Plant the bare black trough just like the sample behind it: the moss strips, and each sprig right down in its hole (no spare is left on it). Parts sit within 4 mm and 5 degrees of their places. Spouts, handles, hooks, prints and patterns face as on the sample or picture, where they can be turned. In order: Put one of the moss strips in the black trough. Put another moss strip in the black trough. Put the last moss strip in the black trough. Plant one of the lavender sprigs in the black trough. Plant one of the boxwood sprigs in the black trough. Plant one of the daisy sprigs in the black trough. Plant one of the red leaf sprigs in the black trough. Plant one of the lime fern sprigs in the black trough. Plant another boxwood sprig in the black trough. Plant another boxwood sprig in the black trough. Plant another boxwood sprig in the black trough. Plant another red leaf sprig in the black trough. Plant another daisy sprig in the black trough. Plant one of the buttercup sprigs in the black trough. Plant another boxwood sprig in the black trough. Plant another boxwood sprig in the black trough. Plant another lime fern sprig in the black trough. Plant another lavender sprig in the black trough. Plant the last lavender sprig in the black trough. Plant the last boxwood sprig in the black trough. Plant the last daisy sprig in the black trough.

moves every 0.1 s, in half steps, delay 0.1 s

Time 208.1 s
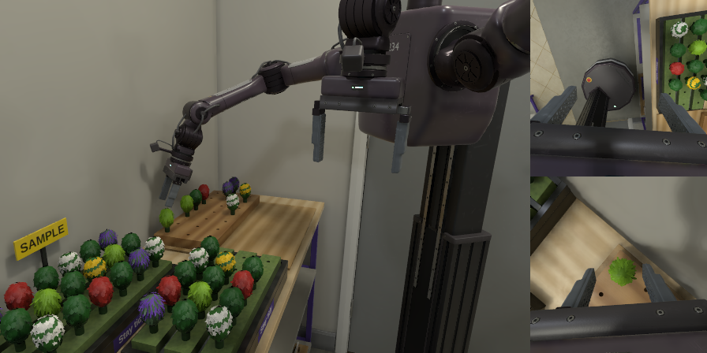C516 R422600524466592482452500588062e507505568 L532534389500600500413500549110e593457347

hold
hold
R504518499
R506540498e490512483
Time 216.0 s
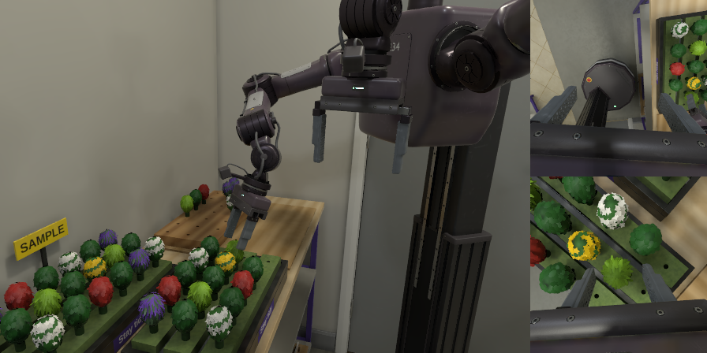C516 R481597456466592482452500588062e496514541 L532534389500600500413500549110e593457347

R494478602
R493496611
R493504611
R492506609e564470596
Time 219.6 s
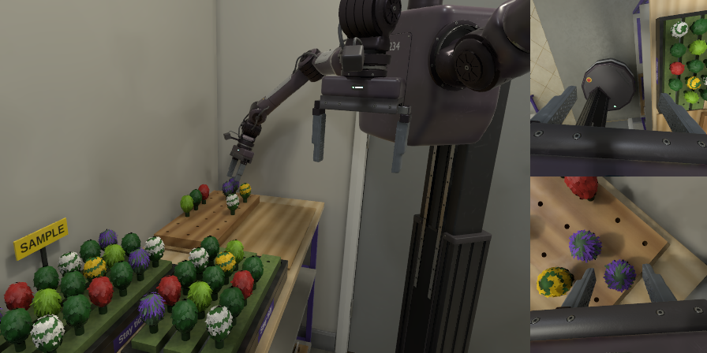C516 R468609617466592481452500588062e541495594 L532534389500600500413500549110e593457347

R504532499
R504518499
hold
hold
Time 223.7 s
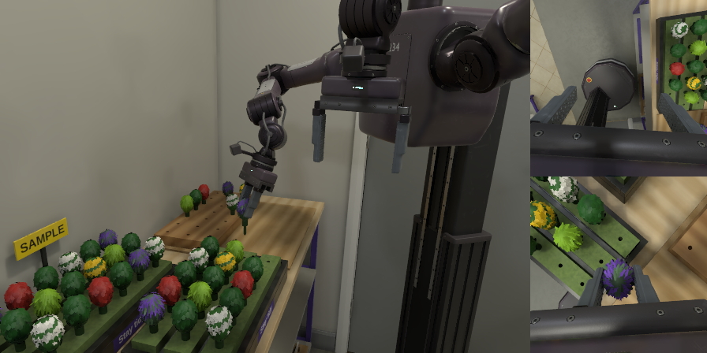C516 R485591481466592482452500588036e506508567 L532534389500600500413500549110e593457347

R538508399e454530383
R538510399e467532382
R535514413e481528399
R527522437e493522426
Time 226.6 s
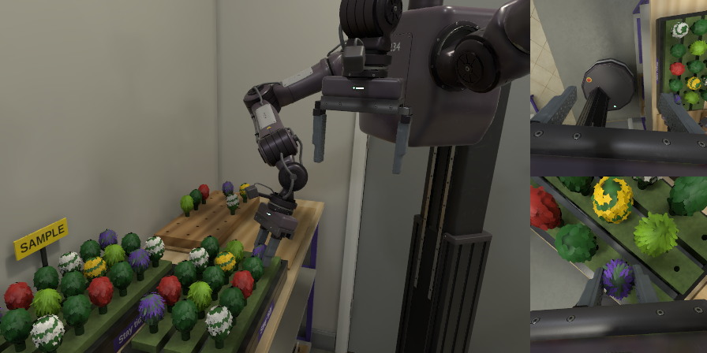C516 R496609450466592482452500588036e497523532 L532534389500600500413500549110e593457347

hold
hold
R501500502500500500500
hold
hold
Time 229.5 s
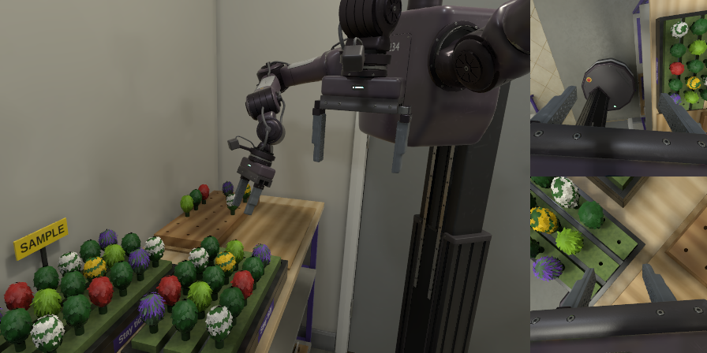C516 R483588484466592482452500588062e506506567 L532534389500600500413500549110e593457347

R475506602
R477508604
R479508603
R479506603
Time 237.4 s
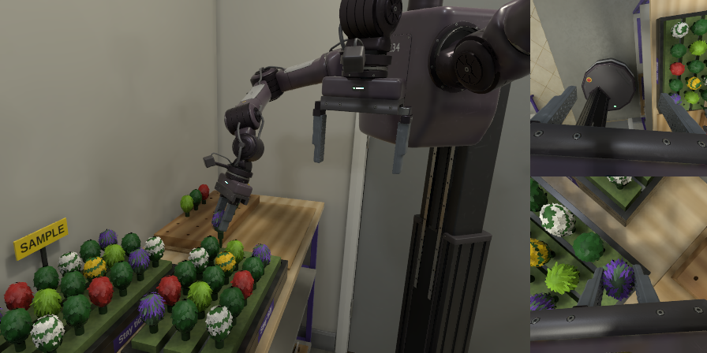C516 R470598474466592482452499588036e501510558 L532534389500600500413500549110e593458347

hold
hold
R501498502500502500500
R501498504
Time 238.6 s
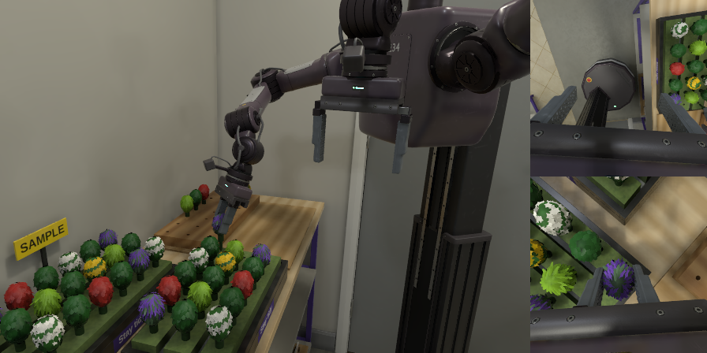C516 R470600475466593482452500588036e502511558 L532534389500600500413500549110e593458347

R503524501
R503524501
R503524501
R503526503
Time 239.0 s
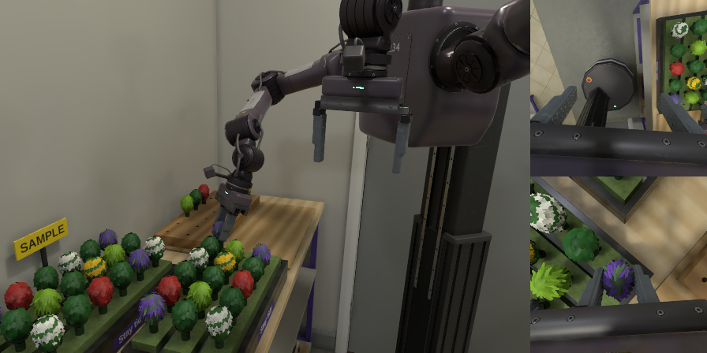C516 R470605474466592482452500588036e502514558 L533534389500600500413500549110e593458347

R503524503
R503520503
hold
R503506501
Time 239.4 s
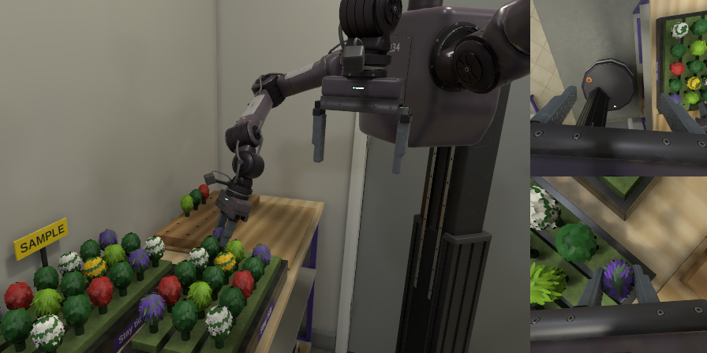C516 R470609474466592482452500588036e503516557 L532534389500600500413500549110e593458347

hold
hold
R501500502500500500500
hold
hold
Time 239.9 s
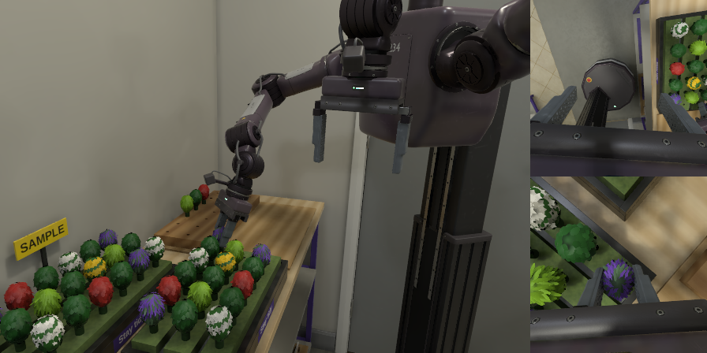C516 R469609474466592482452500588036e503516557 L532534389500600500413500549110e593458347

hold
R503498501
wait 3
R501498502500500500526
hold
hold
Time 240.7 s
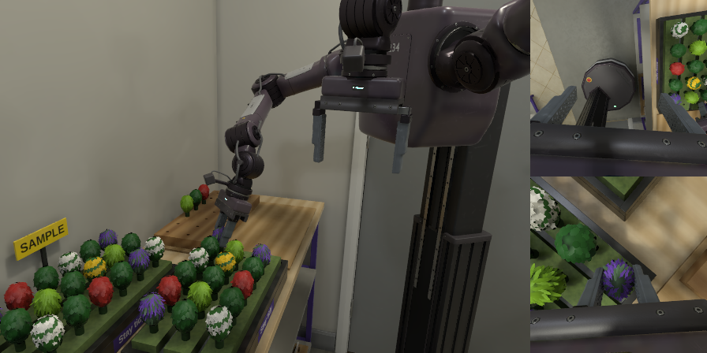C516 R469609474466592482452500588036e503516557 L532534389500600500413500549110e593458347

hold
hold
hold
hold
R504484501
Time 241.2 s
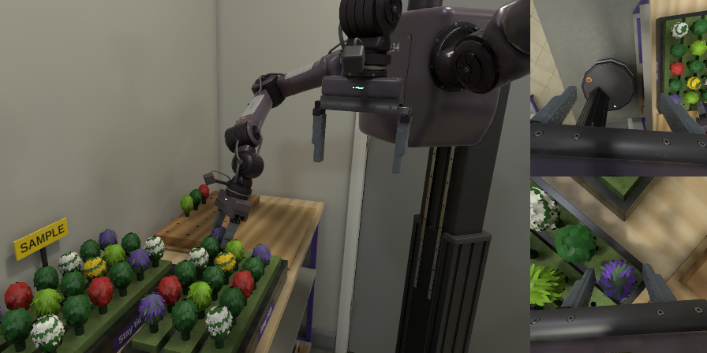C516 R469609475466592482453500588062e503516557 L532534389500600500413500549110e593458347

R504462501
R501434504
R499412509
R492420531
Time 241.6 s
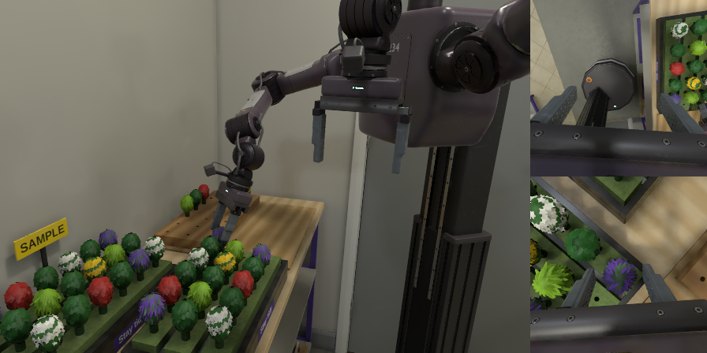C516 R470603475466592482452500588062e503513559 L532534389500600500413500549110e593458347

R482442562e522462550
R473468586e537466563
R468488596e546474564
R469502598e551482558
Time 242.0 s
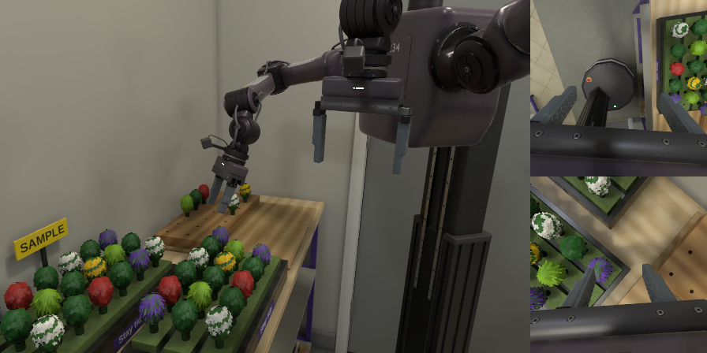C516 R466588486466592482452500588062e508505570 L532534389500600500413500549110e593458347

R469508598500498500500e550484550
R470512595e548486545
R470512595e542486536
R470510595
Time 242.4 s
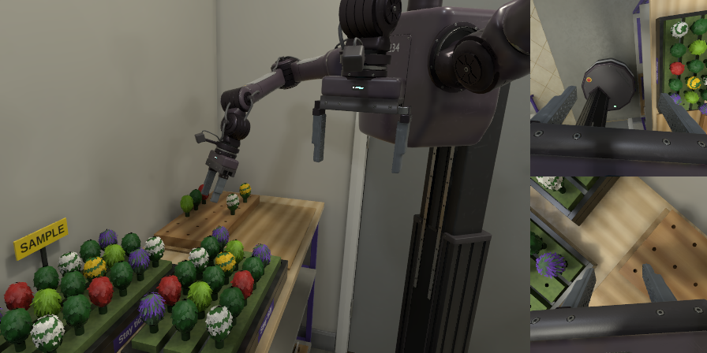C516 R459589508466592482452500588062e519501582 L532534389500600500413500549110e593458347

R468508596
R470510595
R470510595
R470510595
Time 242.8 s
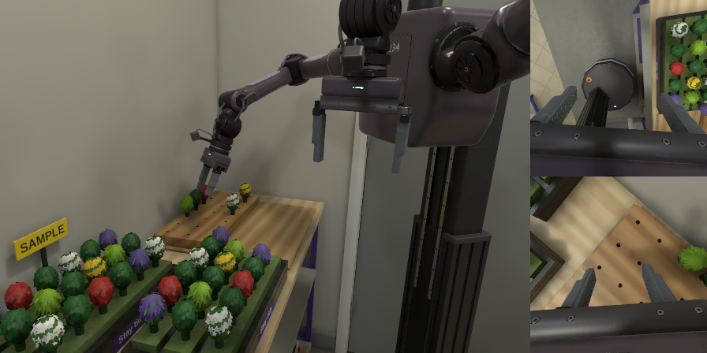C516 R452592526466592481452500587062e527499587 L532534389500600500413500549110e593458347

R470510595
R470510594
R470510594
R472510593
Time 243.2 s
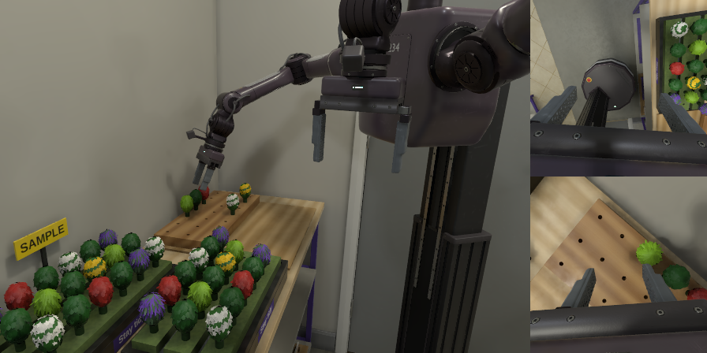C516 R444595550466592481452500587062e530498589 L532534389500600500413500549110e593458347

R473512590
R477518574
R485524552
R493520528
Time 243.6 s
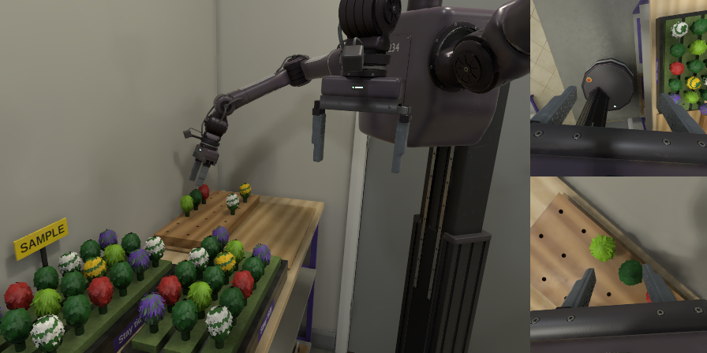C516 R438598570467592481452500587062e528500588 L532534389500600500413500549110e593458347

hold
hold
hold
R502498499
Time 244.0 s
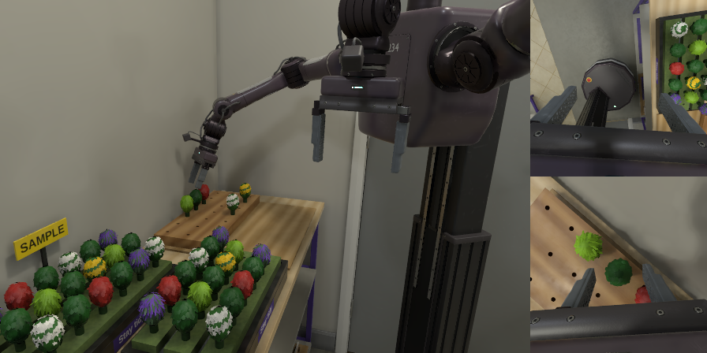C516 R437601574466592481452500588062e527501587 L532534389500600500413500549110e593458347

hold
R501504497
R501520496e486504490
R501538496e478510485
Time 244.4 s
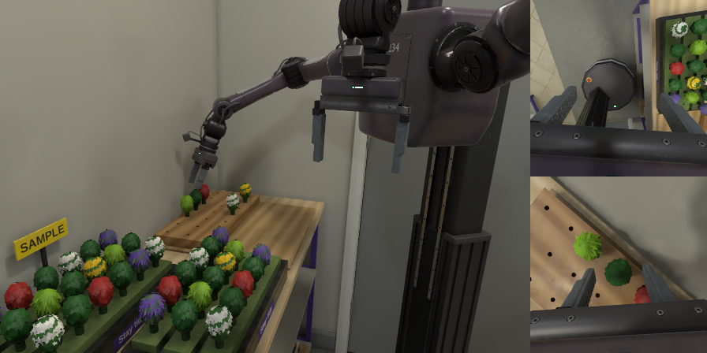C516 R436602574466592482452500588062e527501587 L532534389500600500413500549110e593458347

R501548496
R504552499
R504544499
R502532499
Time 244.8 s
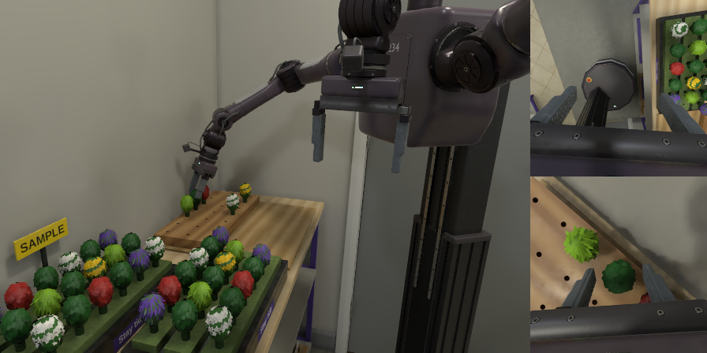C516 R436612573467592481452500588062e523505584 L532534389500600500413500549110e593458347

R502516499
hold
hold
hold
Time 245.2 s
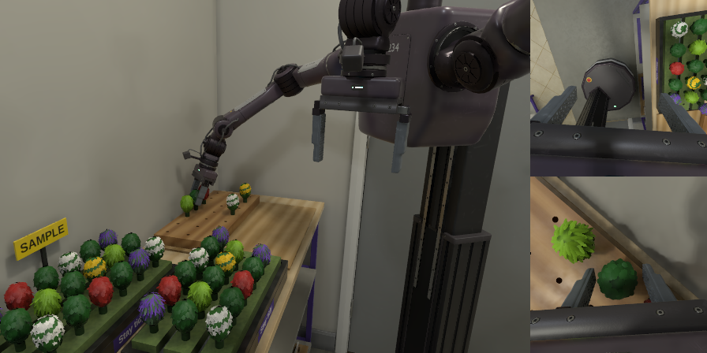C516 R436617573466592482452500588062e521507582 L532534389500600500413500549110e593458347

hold
R503496497
hold
R503496497
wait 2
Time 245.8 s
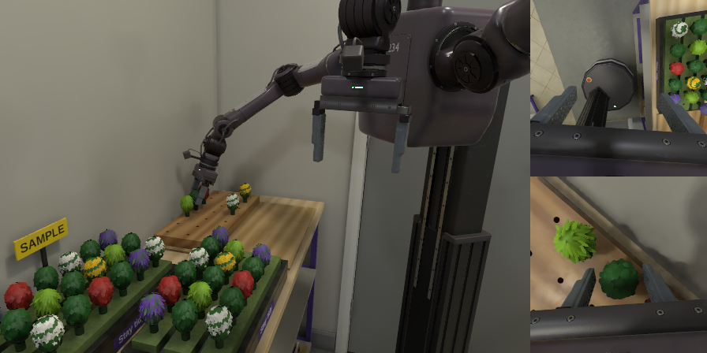C516 R436616573466592482452500588062e521507582 L532534389500600500413500549110e593458347

R502496499500500500471
hold
hold
hold
hold
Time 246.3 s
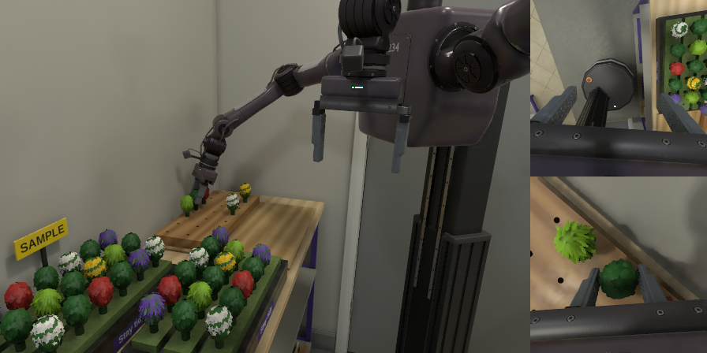C516 R436616573466592482452500588045e521507582 L532534389500600500413500549110e593458347

hold
hold
R504480499
R504450499
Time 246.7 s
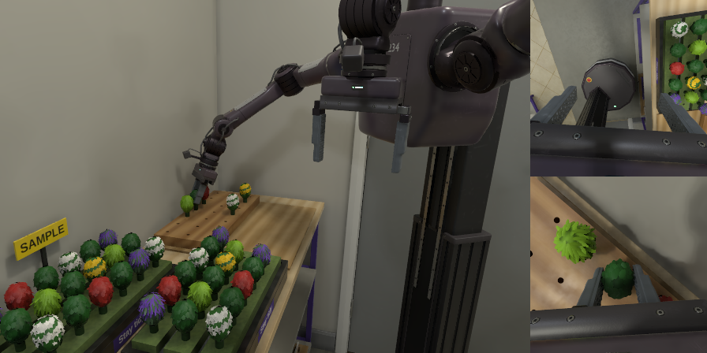C516 R436616573467592481452500588037e521507582 L532534389500600500413500549110e593458347

R504422494501500502496
R507406485
R520416461
R535442430
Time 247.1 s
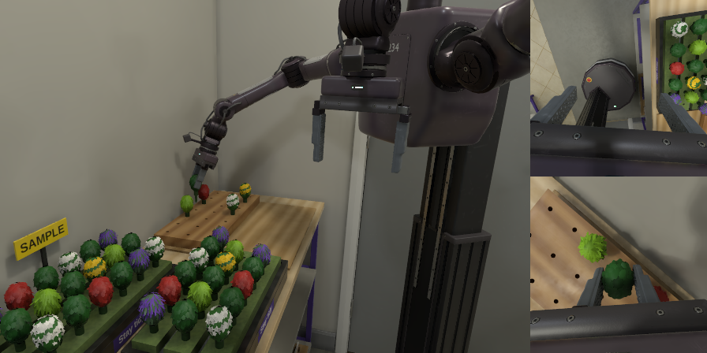C516 R437599571465592482452499588037e527500587 L532534389500600500413500549110e593458347

R544468408
R545484401
R548494402
R548498402
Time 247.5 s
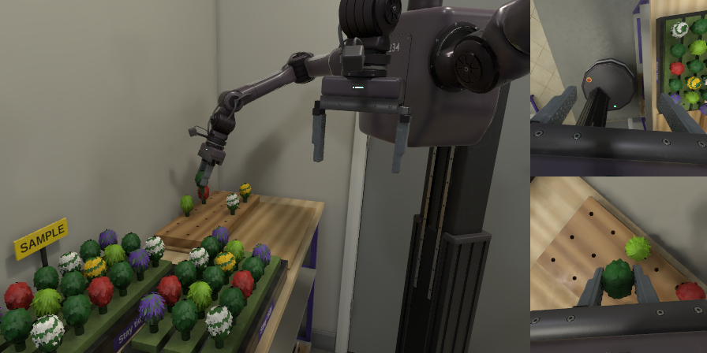C516 R447593551466592482452499588036e533497590 L532534389500600500413500549110e593458347

R550500402
R550500402
R547500400e472506487
R545498401497500499500
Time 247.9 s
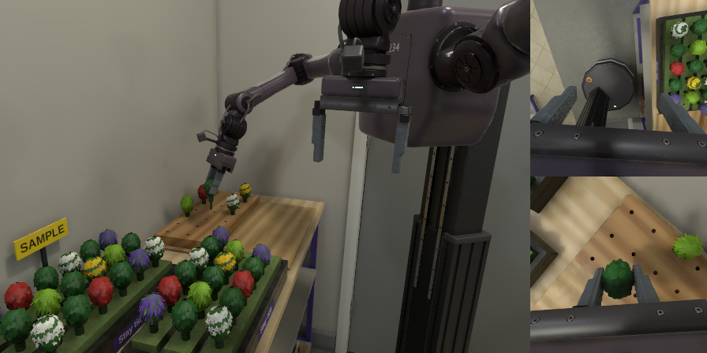C516 R456593532466592482452499588036e531498590 L532534389500600500413500549110e593458347

R546498403
R550500402
R548500402
R548500402e445526452
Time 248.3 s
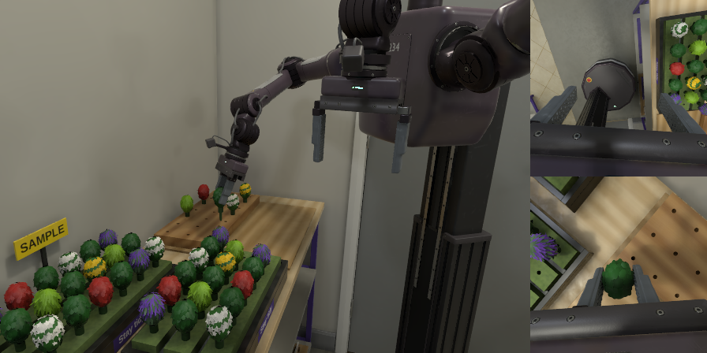C516 R466593510466592481452500588036e524501585 L532534389500600500413500549110e593457347

R548500402e439522441
R548498402
R549500404
R547504405
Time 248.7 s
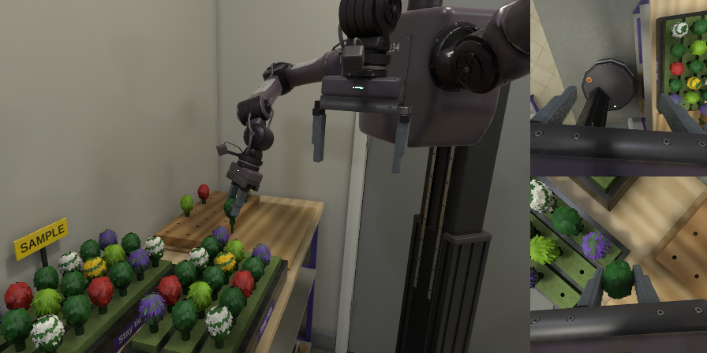C516 R476593489466592481452500588036e511507573 L532534389500600500413500549110e593458347

R539512420
R530520442
R519518470500502500500
R509508490e491502482
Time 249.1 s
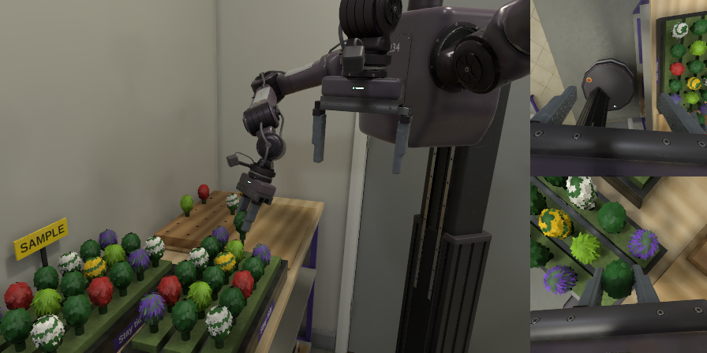C516 R485597470466592481452500588036e502514558 L532534388500600500413500549110e593458347

hold
hold
hold
R501498502
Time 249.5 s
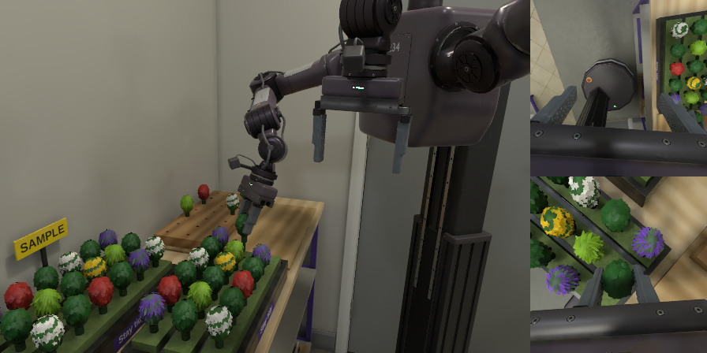C516 R485597469466592481453500588036e501514555 L532534389500600500413500549110e593458347

hold
R499500504
hold
hold
hold
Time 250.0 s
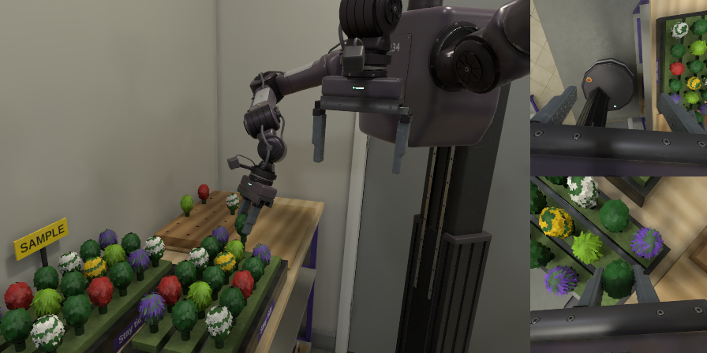C516 R485597470466592481453500588036e501514556 L532534389500600500413500549110e593458347

R503508501
R503518501
R503524501
R503524501
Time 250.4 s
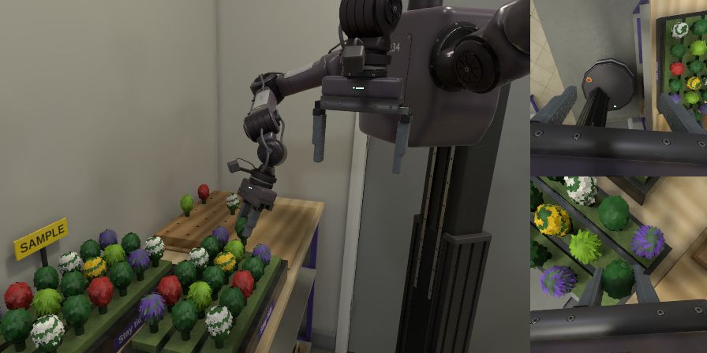C516 R485600470466592482453500588036e502515556 L532534389500600500413500549110e593458347

R503524501
R503524501
R503524501
R503526501
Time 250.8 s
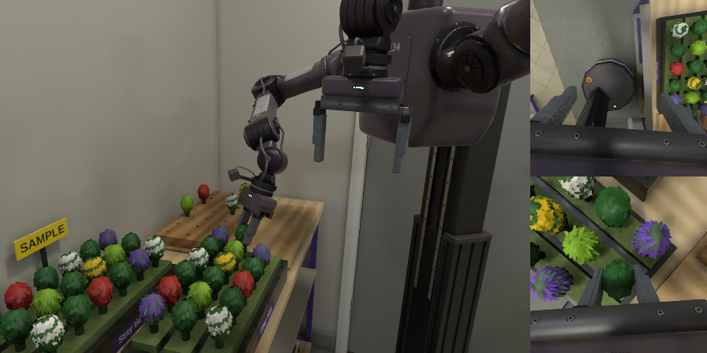C516 R485605470466592481453500588036e502517556 L533534389500600500413500549110e593458347

R503524501
R503518501
R503510501
R503508501
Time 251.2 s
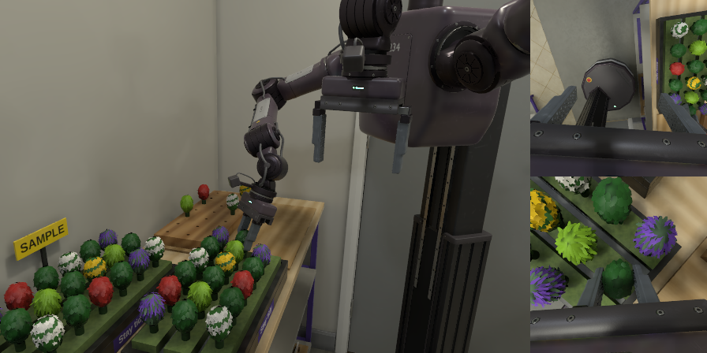C516 R485609470466592481453500588036e503519555 L532534389500600500413500549110e593457347

hold
hold
R500500500500500500500
hold
hold
